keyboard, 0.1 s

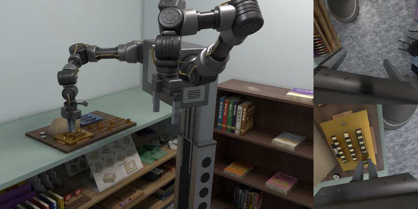R -426 675 1648, 0 100 0, 80 0 -60, 14. L 39 341 995, 0 100 0, 47 0 -88, 110. Base. Camera 762, 1 30 95, 100 -4 0

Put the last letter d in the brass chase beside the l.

R> f3 x14
